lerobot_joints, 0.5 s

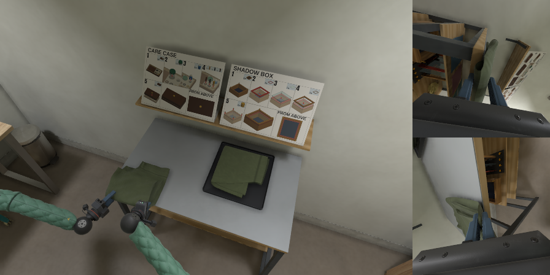R joints 57 51 -64 122 -150 75 152, 792 -198 827, 74 7 -67, -67 -6 -74, 7. L joints 78 36 -109 117 -26 -70 18, 797 15 806, 96 -26 -3, 3 -2 100, 32. Torso joints 541. Base. Camera 314 -666 2101, 61 20 -77, 31 -95 1
{"right_j1.pos": 56.5, "right_j2.pos": 51.1, "right_j3.pos": -64.2, "right_j4.pos": 121.7, "right_j5.pos": -150.1, "right_j6.pos": 74.5, "right_j7.pos": 151.9, "right_grip.pos": 6, "left_j1.pos": 78.2, "left_j2.pos": 36.5, "left_j3.pos": -108.8, "left_j4.pos": 116.6, "left_j5.pos": -26.0, "left_j6.pos": -70.4, "left_j7.pos": 18.2, "left_grip.pos": 29, "t1.pos": 541.4, "forward.pos": 0.0, "left.pos": 0.0, "turn_left.pos": 0.0}

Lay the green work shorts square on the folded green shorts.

{"right_j1.pos": 56.5, "right_j2.pos": 51.0, "right_j3.pos": -64.2, "right_j4.pos": 121.7, "right_j5.pos": -150.2, "right_j6.pos": 74.6, "right_j7.pos": 151.9, "right_grip.pos": 7, "left_j1.pos": 78.2, "left_j2.pos": 36.5, "left_j3.pos": -108.5, "left_j4.pos": 116.8, "left_j5.pos": -25.9, "left_j6.pos": -70.4, "left_j7.pos": 18.2, "left_grip.pos": 6, "t1.pos": 541.5, "forward.pos": 0.0, "left.pos": 0.0, "turn_left.pos": 0.0}
